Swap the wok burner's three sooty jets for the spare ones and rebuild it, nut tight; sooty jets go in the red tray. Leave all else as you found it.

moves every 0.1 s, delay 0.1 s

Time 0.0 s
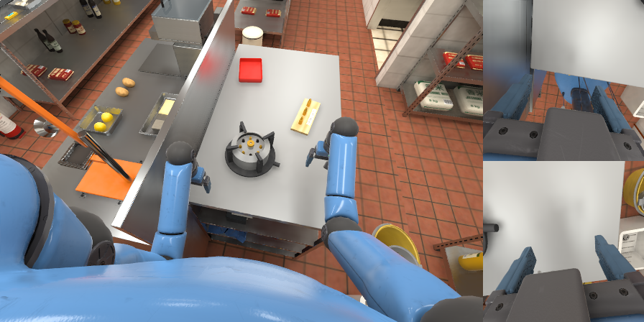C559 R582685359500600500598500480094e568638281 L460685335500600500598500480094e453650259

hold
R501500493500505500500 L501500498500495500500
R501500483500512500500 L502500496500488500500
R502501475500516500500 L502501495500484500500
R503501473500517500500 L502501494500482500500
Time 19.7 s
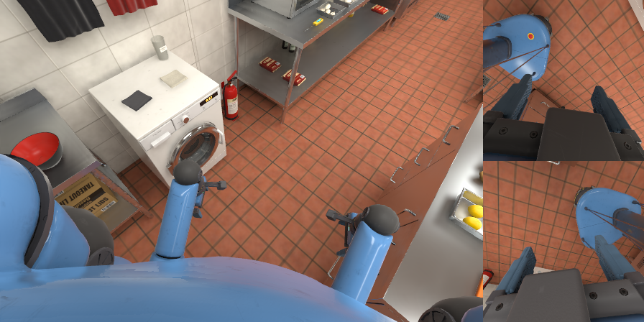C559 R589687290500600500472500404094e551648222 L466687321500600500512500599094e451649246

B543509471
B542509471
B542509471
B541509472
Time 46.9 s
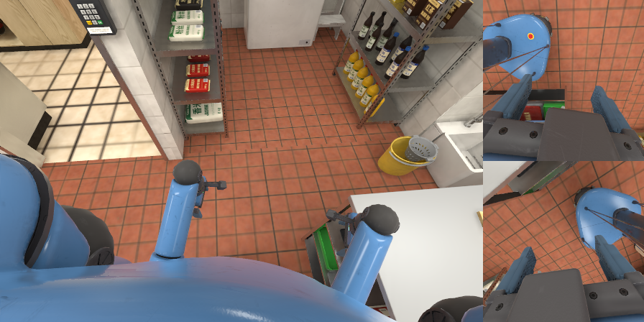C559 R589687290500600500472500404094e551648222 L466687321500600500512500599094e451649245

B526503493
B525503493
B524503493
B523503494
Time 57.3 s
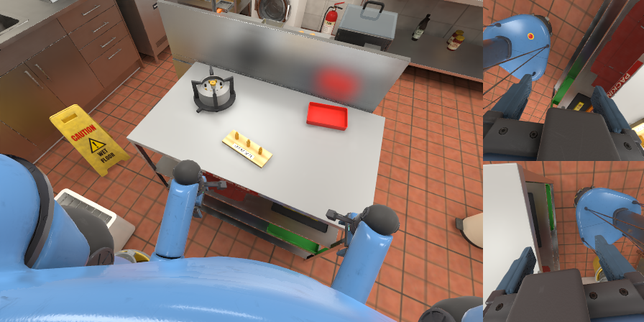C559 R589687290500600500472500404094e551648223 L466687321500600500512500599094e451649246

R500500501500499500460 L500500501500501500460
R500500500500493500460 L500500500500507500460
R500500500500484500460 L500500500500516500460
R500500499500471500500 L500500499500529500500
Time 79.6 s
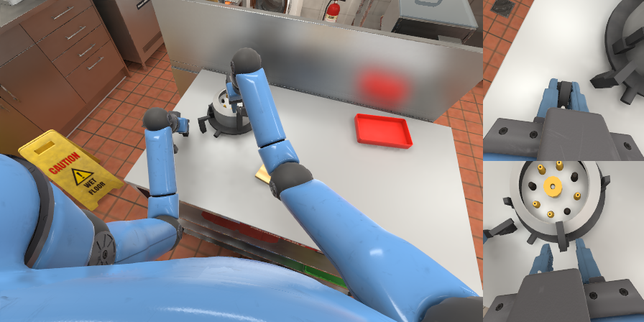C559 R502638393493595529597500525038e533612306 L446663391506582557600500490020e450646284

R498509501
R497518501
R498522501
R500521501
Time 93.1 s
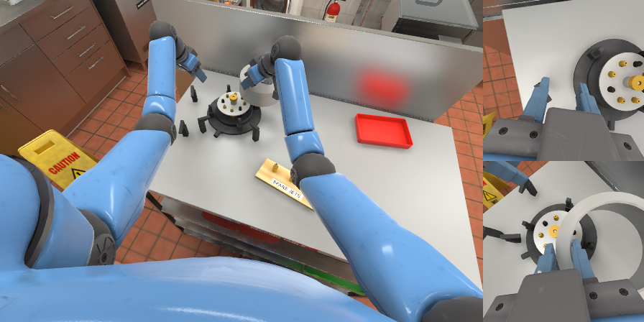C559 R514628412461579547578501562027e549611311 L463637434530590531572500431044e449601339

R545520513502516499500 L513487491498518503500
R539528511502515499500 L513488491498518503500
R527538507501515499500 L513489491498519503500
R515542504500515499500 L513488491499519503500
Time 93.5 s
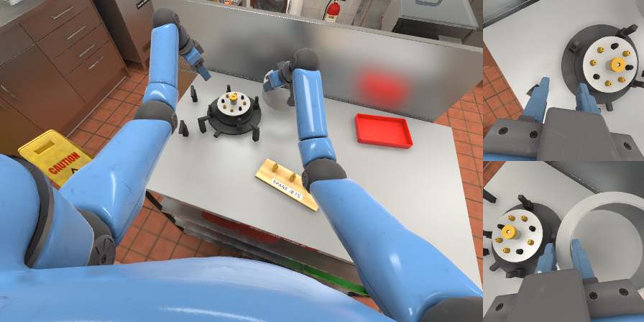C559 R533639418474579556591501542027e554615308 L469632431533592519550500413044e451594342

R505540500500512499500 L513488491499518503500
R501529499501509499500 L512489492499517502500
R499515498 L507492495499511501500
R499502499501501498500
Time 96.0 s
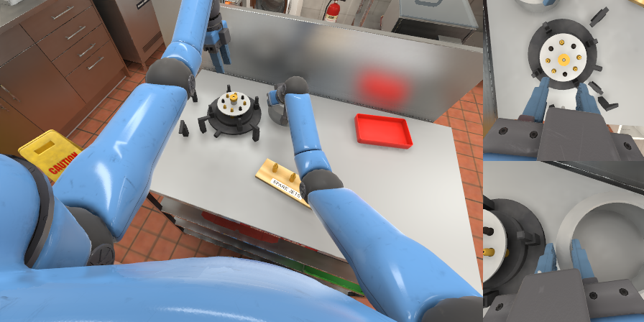C559 R535656419485579559597500525027e552618306 L490617419519598490452500412044e468574347

L513504493502519503500
L511509494502519503500
L507514496502518503500
L504516498503518502500
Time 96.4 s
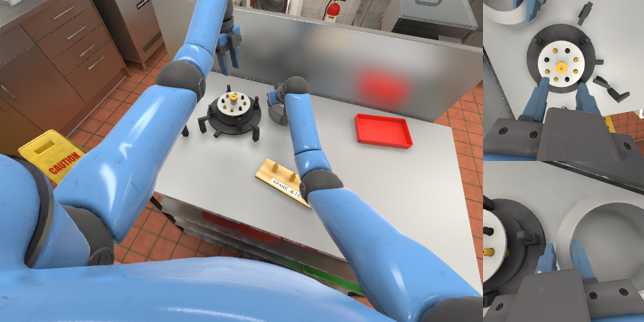C559 R535656419485579559597500525027e552618306 L495619417511599489429500430044e472576346

L501517499503519502500
L499518500503519502500
L499518500503518501500
L499518501503518501500
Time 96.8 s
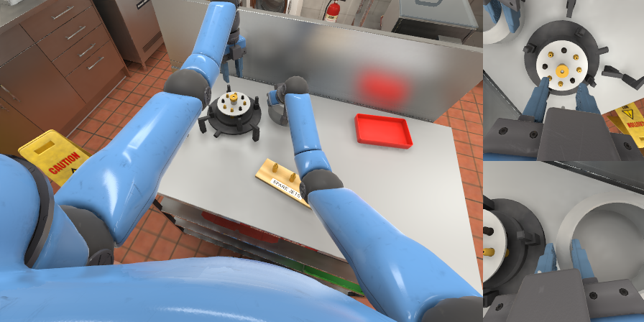C559 R535656419485579559597500525027e552618306 L495627416505599491412500453044e474581345

L500518500503519501500
L500518500504519501500
L499518501504518501500
L499517501503518501500
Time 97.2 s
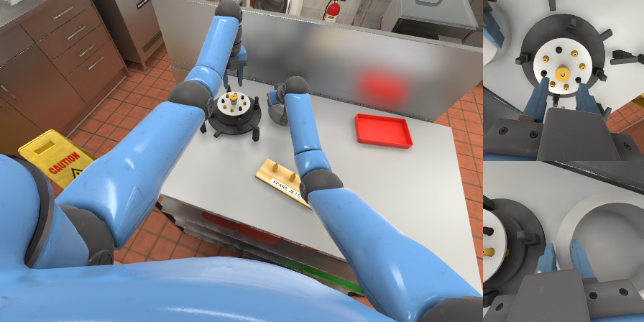C559 R535656419485579559597500525027e552618306 L495636417501600495402500480044e475588342

L500517501504518500500
L501517500504517500500
L500510500502511500500
hold
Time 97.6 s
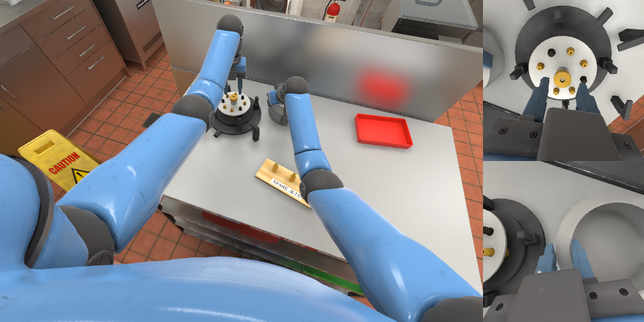C559 R535656419485579559597500525027e552618306 L495643417500600500400500506044e475593340

hold
hold
R500498499
hold
R500498500501500499500
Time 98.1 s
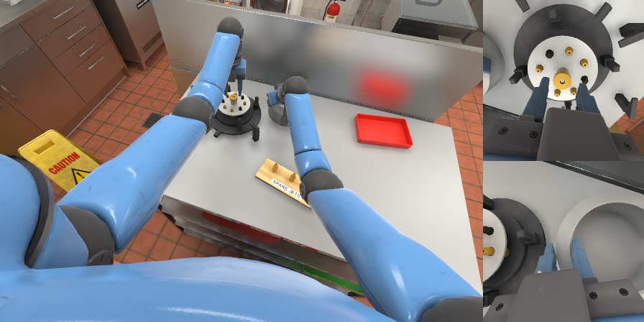C559 R535656419485579559597500525027e552619305 L495643417500600500400500507044e474593340

hold
R500498499
hold
hold
R500498499500500499500
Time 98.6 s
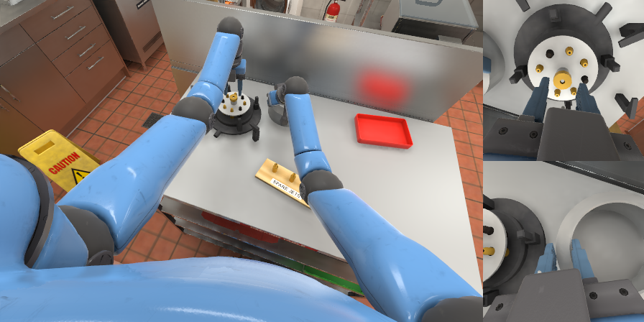C559 R535656419485579559597500525027e552619305 L495643417500600500400500507044e475593340

R500499500500500500512
R500499500
hold
hold
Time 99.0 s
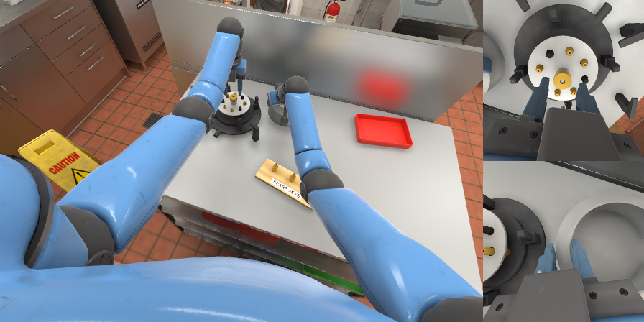C559 R535656419485580558597501525029e552618306 L495643417500600500400500507044e474593340

hold
hold
R500498499 L501502499
R500491500 L501510499
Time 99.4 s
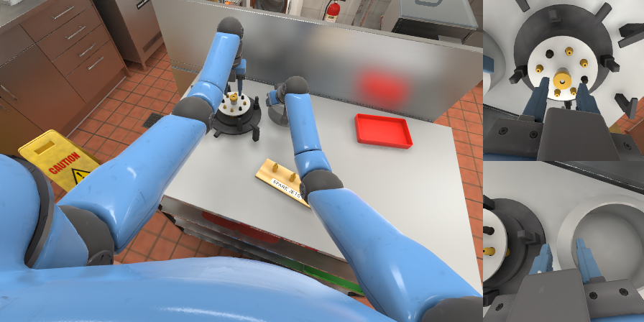C559 R535656419485579559597500525039e552619305 L495643417500600500400500507044e475593340

R499484500 L501516498
R497481497500499500500 L500516499
R493482490500497500500 L500512499
R485487480499495500500 L500505500
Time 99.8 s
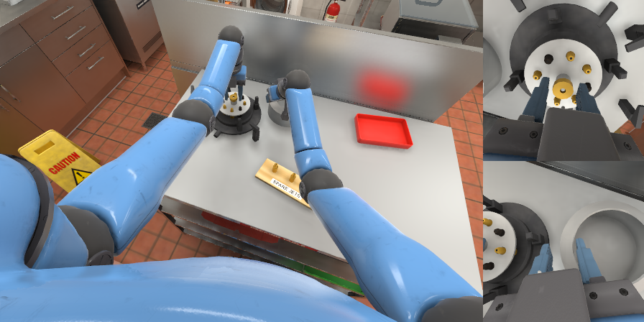C559 R534648417484579559596500527039e552619305 L495650416500600500400500507044e475595339

R478492470499494500500
R472495464499493499500
R469497460498492499500
R469497460498492499500
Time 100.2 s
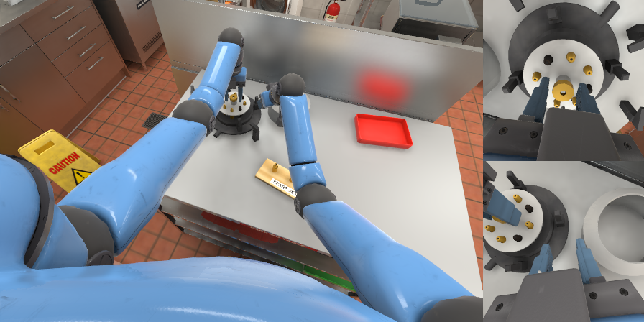C559 R522646402479581555593499537039e548627296 L495650417500600500400500507044e475595340

R471498462498493499500
R478499470498494500500
R485499479498496500500
R492499490499498500500
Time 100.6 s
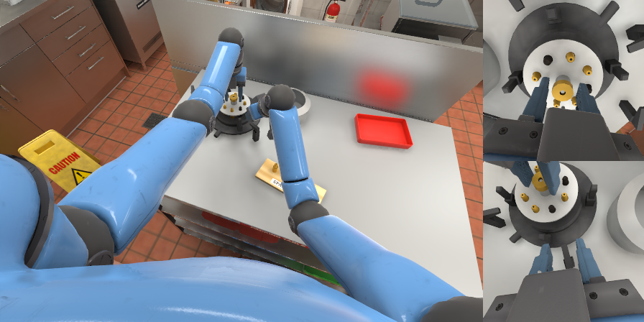C559 R513645389475582551589500545039e546632289 L495650417500600500400500507044e475595340

hold
hold
R500500500
hold
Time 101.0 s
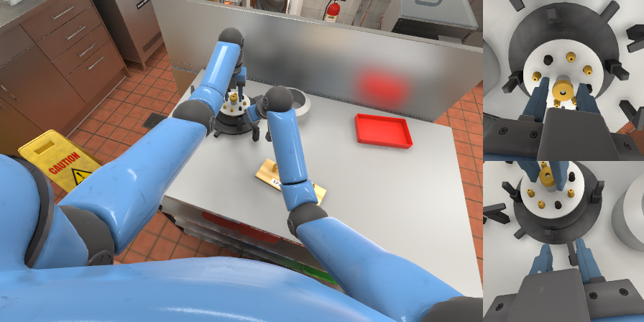C559 R512645388474582551589500545039e545632289 L495650417500600500400500507044e475595339

L500500499500500500476
hold
L500499500500499500500
L500499500500496500500
L500499500500493500500
L499499500500487500500
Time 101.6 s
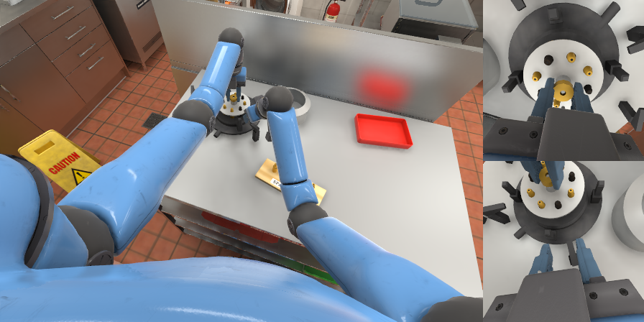C559 R512645388474582551589500545039e545632289 L495650417500600500400500503029e475595339

L499500500500480500500
L499500500500475500500
L500500500500474500500
L500500500500466500500
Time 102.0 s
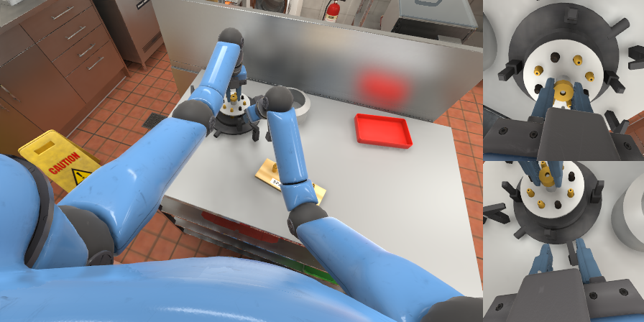C559 R512645388474582551589500545039e545632289 L495650417500600500404500472029e474595340

L499499500500455500500
L499499500500448500500
L499499500500446500500
L499499499500445500500
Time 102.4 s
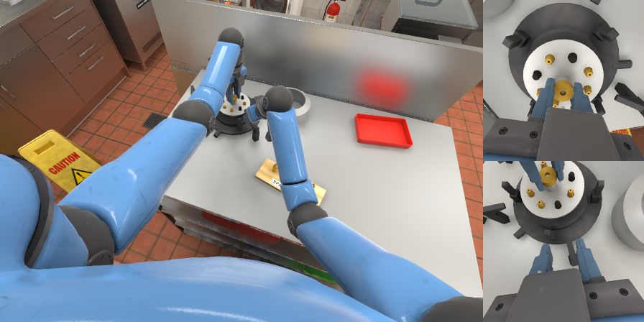C559 R512645388474582551589500545039e545632289 L495650417500600500445500417029e474595339

L499499499500445500500
L499499499500445500500
L499499499500445500500
L499499499500445500500
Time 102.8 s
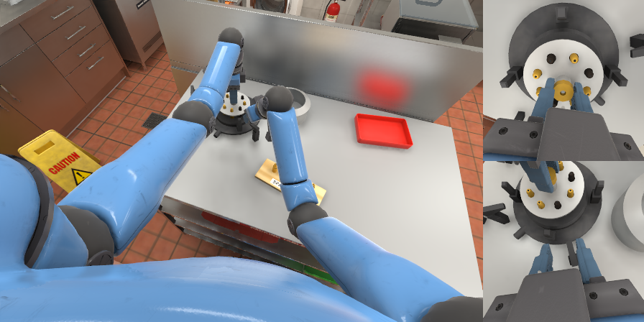C559 R512645388474582551589500545039e545632289 L495650417500600500525500403029e474595339

L499499499499445500500
L499499499499446500500
L499499498500446500500
L499499498499445500500
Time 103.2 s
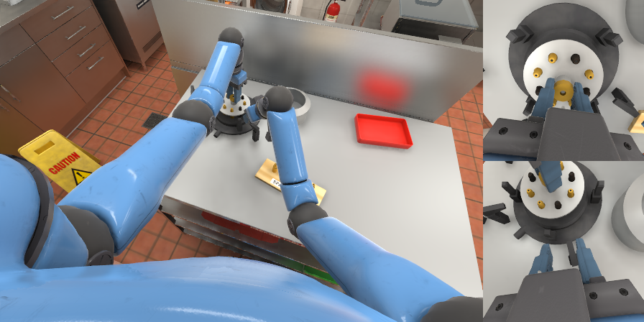C559 R512645388474582551589500545039e545632289 L495650417500600500589500453029e474595339

L499499498499445500500
L499499498500445500500
L499499498500445500500
L500499498500445500500
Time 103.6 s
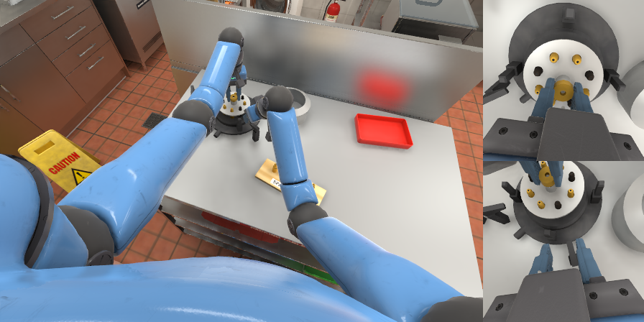C559 R512645388474582551589500545039e545632289 L495650417500600500594500535029e474595339

L500499498500446500500
L500499498499446500500
L500499498500445500500
L500499499500445500500
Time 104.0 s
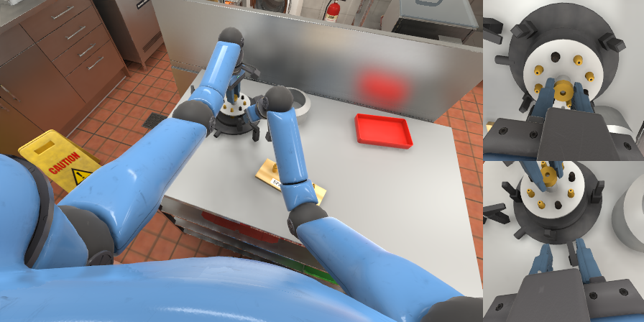C559 R512645388474582551589500545039e545632289 L495650417500600500537500593029e475595339

L500499499500446500500
L500499499500446500500
L500499499500445500500
L500499499500445500500
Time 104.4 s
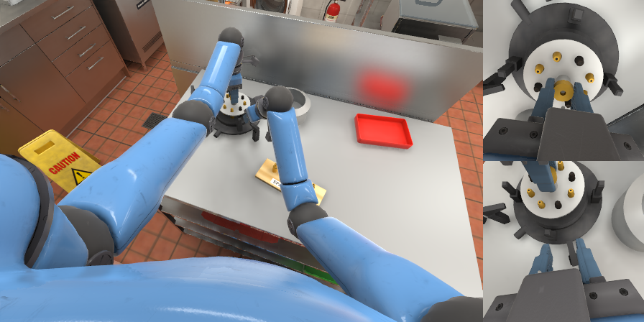C559 R512645388474582551589500545039e545632289 L495650417500600500456500590029e475595339

L500499499500446500500
L500499499500460500500
L500499500500482500500
hold
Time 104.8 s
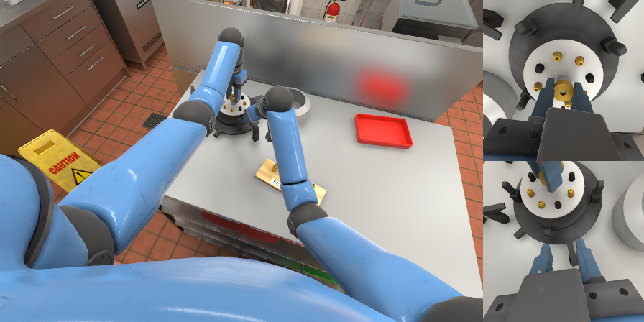C559 R512645388474582551589500545039e545632289 L495650416500600500410500543029e475595339

hold
L500499500500500500500
hold
L500499500500500500510
hold
L500499500500502500500
L500499500500505500500
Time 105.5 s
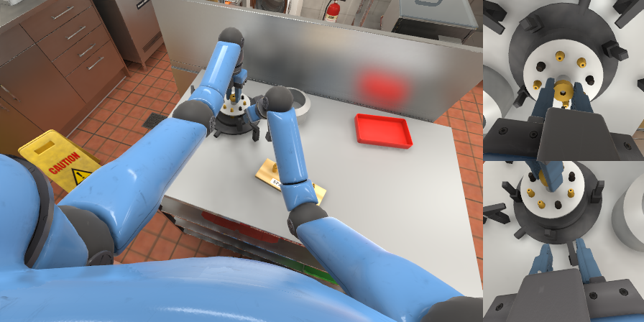C559 R512645388474582551589500545039e545632289 L495650417500600500409500542029e475595339

L500499500500512500500
L500500499500530500500
L500500499500547500500
L500500499500553500500
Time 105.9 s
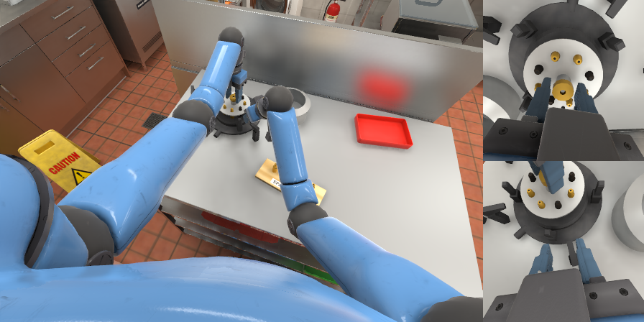C559 R512645388474582551589500545039e545632289 L495650417500600500429500570039e475595339

L500500500500554500500
L500500500499555500500
L500499500499555500500
L500499499500554499500
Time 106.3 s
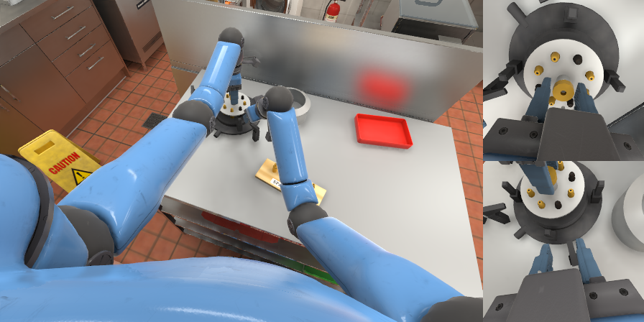C559 R512645388474582551589500545039e545632289 L495650417500600500504500600039e475594340

L500500499500554499500
L499500500500554500500
L500499500500555500500
L500500499500555500500
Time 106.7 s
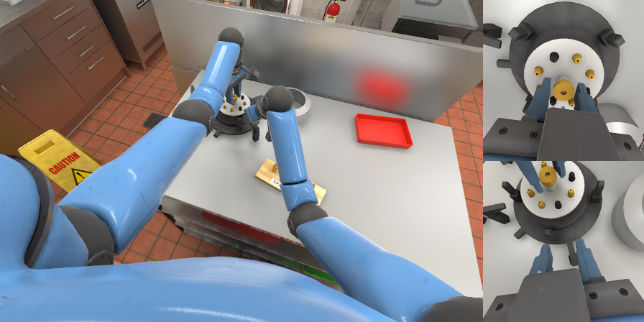C559 R512645388474582551589500545039e545632289 L495650417500600500576500565039e475595340

L500500499500554500500
L500500500500554500500
L500499500500554500500
L500499500500555500500
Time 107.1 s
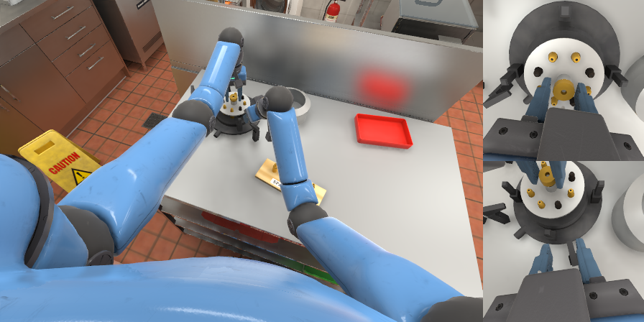C559 R512645388474582551589500545039e545632289 L495650417500600500599500487039e475595340

L500500500500555500500
L500499500500554500500
L500499499500554500500
L500499499500554500500
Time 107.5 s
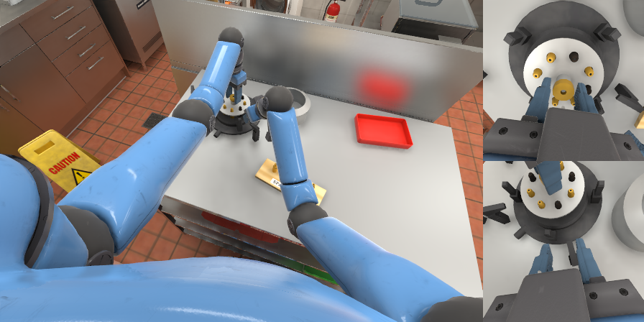C559 R512645388474582551589500545039e545632289 L495650417500600500557500418039e475595340

L500500499500555500500
L500500500500555499500
L500500500500554500500
L500499500500554500500
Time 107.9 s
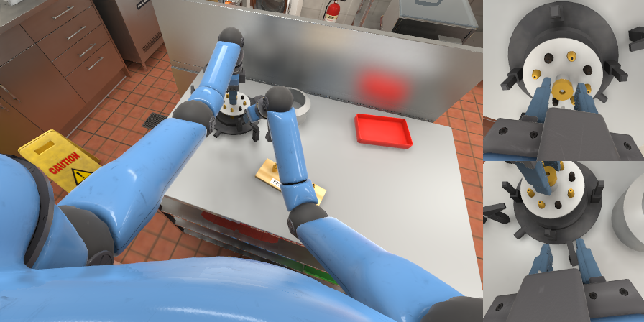C559 R512645388474582551589500545039e545632289 L495650417500600500477500403039e475595340

L500500500500555500500
L500500500500555500500
L500499499500554500500
L500499500500554500500
